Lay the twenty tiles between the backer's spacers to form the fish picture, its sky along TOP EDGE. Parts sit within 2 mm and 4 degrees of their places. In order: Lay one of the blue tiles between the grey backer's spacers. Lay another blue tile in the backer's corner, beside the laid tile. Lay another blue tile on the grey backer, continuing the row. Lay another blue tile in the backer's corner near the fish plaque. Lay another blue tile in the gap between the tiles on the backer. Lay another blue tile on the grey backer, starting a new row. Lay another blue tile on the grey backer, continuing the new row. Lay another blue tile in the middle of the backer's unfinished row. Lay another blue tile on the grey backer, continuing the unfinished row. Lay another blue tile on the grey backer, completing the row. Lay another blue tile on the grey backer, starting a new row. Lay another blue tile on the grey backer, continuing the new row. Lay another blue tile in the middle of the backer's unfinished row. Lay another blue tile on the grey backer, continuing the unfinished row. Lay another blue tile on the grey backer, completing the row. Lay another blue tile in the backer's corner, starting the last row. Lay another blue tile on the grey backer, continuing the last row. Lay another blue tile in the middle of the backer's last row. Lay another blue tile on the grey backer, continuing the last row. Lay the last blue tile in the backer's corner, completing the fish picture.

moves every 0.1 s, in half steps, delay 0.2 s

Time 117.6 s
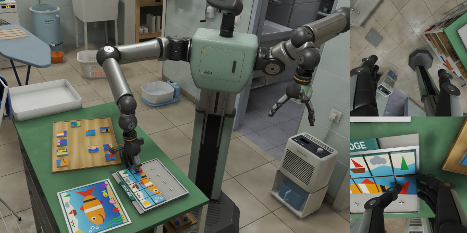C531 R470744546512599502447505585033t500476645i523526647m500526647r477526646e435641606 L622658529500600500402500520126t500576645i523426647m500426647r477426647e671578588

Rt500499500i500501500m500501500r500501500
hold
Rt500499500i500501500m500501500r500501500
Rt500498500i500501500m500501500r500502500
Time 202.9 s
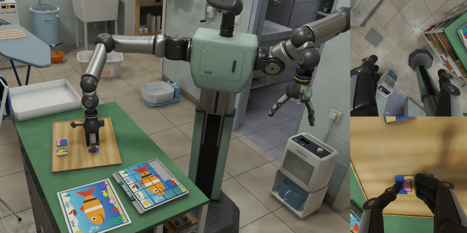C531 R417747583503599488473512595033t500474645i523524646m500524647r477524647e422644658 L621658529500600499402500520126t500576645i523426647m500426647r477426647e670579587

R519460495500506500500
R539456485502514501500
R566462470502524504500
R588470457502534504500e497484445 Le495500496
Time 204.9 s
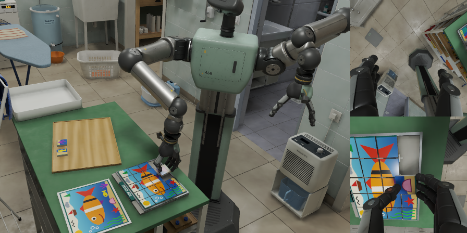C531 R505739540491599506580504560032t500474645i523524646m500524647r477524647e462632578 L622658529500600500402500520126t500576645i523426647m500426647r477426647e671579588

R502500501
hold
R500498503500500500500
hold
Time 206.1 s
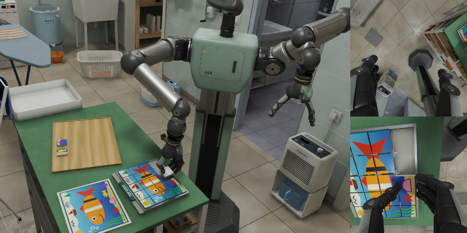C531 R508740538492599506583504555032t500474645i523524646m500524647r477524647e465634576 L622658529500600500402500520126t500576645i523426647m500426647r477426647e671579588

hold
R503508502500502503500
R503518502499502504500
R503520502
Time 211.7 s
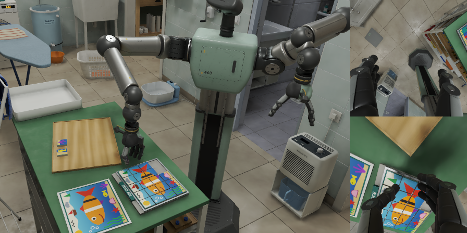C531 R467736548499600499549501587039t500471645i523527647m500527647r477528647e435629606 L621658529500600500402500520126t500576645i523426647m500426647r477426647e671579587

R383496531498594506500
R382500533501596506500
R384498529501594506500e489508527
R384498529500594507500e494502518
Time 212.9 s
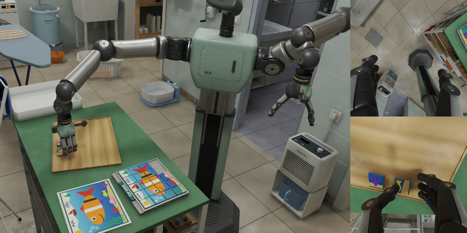C531 R391739568496599509551510414039t500471645i523527647m500527647r477528647e427639621 L621658529500600499402500520126t500576645i523426647m500426647r477426647e671579587

R491502505500508503500
R498500503
R500498503500502500500
hold
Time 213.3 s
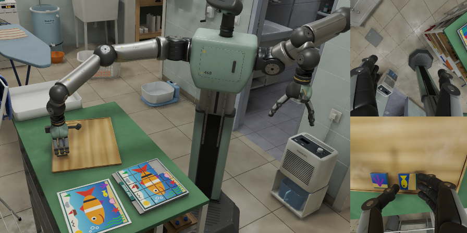C531 R383742570496599511532512406039t500471645i523527647m500527647r477528647e429643615 L621658529500600499402500520126t500576645i523426647m500426647r477426647e671579587

R503498502
hold
hold
hold
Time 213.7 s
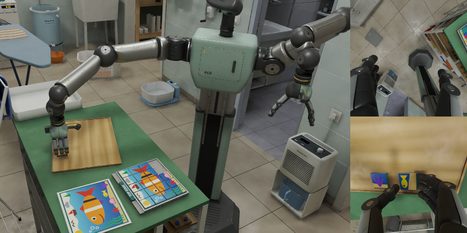C531 R383742570497599511532512406039t500471645i523527647m500527647r477528647e430644615 L621658529500600500402500520126t500576645i523426647m500426647r477426647e671579587

hold
R504496501
R507496500
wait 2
R503496502
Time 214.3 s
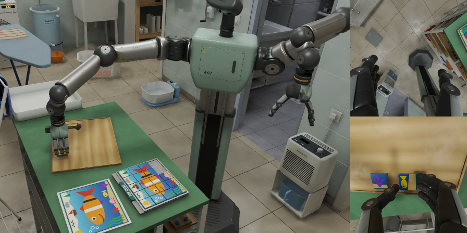C531 R384742569497599511532512406039t500471645i523527647m500527647r477528647e430643615 L621658529500600500402500520126t500576645i523426647m500426647r477426647e671579587

hold
R502500501
R500510500
R500516500502502501500
R500516500
R503514500
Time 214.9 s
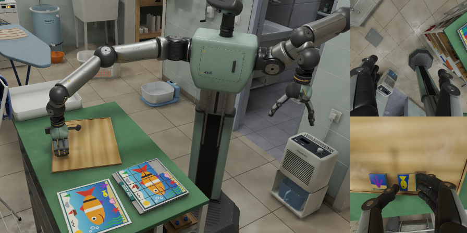C531 R383744569497599511531512406039t500471645i523527647m500527647r477528647e430644614 L621658529500600499402500520126t500576645i523426647m500426647r477426647e671579587

R503508502
R503502502t500504500i500497500m500496500r500496500
R503500502t500506500i500494500m500494500r500494500
Rr500494500
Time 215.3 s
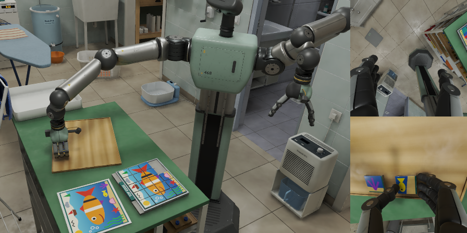C531 R383747569496599512531512406039t500471645i523527647m500527647r477528647e431647612 L621658529500600500402500520126t500576645i523426647m500426647r477426647e671579587

Rt500503500i500494500m500498500r500494500
Rt500505498i500498499m500497499r500497499
R502500504t500511496i500496498m500495498r500496498
Rt500516495i500494498m500493498r500494498
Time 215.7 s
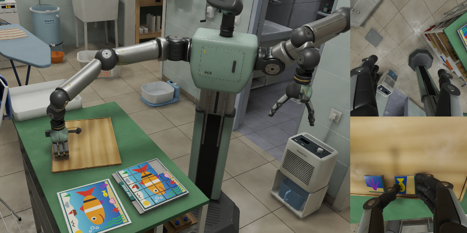C531 R383747569496599512531512406034t500473646i523523647m500524647r477524648e431647612 L621658529500600500402500520126t500576645i523426647m500426647r477426647e671579587

Rr500493498
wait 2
R503486502
R506470502498498499500
R521458499498492499500
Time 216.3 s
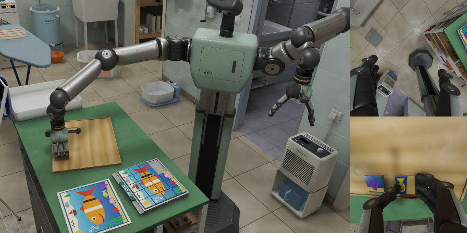C531 R383747569496599512531513406033t500473645i523524647m500524647r477524647e431647612 L621658529500600500402500520126t500576645i523426647m500426647r477426647e671579587

R544456496498482499500e486460532
R574462489498468499500
R599472486500456497500
R617484482501448496500
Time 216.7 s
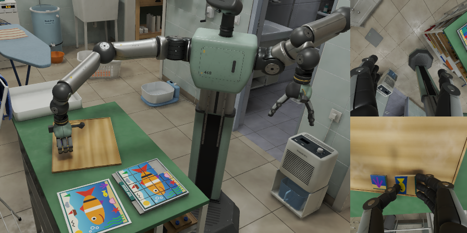C531 R389739568496599511540511409033t500473645i523524647m500524647r477524647e428641618 L621658529500600499402500520126t500576645i523426647m500426647r477426647e671579587

R627494482501444496500
R630498479499444494500e502488497
R629498480499444494500
R629496480501442496500
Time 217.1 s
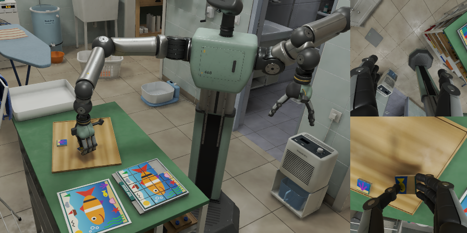C531 R415736564494599509573510432033t500473645i523524647m500524647r477524647e426637625 L621658529500600500402500520126t500576645i523426647m500426647r477426647e671578587

R630496481504442495500
R630498481504444495500
R630500479502442494500e529490436
R629500480502442494500e536486430
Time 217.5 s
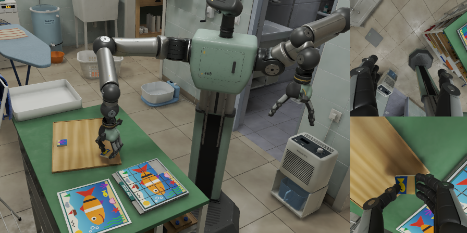C531 R443736559493599507595509469033t500473645i523524647m500524647r477524647e428635619 L621658530500600499402500520126t500576645i523426647m500426647r477426647e670579588

R627500482502444497500
R629500480502444497500
R627502479502444497500
R615508482504448498500e564500423
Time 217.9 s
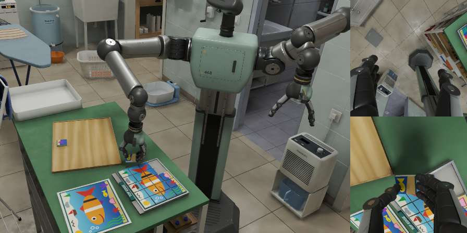C531 R471737554493600506599507513033t500473645i523524647m500524647r477524647e436633604 L622658529500600500402500520126t500576645i523426647m500426647r477426647e671578587

R602512485504454498500e566500430
R579510490501464498500
R553506493501476498500
R528504496501488498500
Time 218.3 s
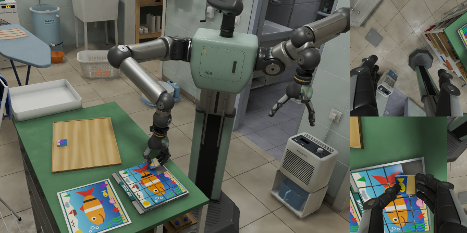C531 R496739550491599506587505549032t500473645i523524647m500524647r477524647e450633587 L622658529500600500402500520126t500576645i523426647m500426647r477426647e671579587

R511502499498494499500
R502500501498498499500
R500498503
hold
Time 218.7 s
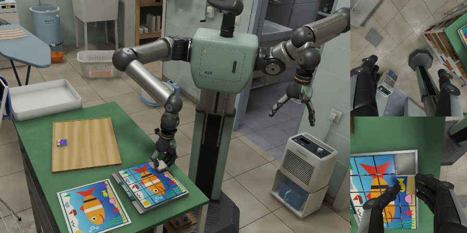C531 R501740549491599505582504557032t500473645i523524647m500524647r477524647e455634583 L622658529500600500402500520126t500576645i523426647m500426647r477426647e671579588

hold
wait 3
R496500502
hold
hold
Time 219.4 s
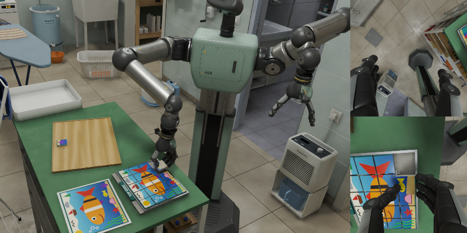C531 R501740549491599505583504556032t500473645i523524647m500524647r477524647e455634583 L622658529500600500402500520126t500576645i523426647m500426647r477426647e671579588

hold
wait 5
R502508504500502503500
R505516504501504506500
R503516502499504504500
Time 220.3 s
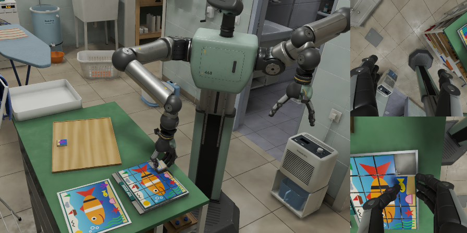C531 R501740549491599505583504556032t500473645i523524647m500524647r477524647e455634583 L622658529500600500402500520126t500576645i523426647m500426647r477426647e671579588

R502512501
R500506500
R497502498
R497500498
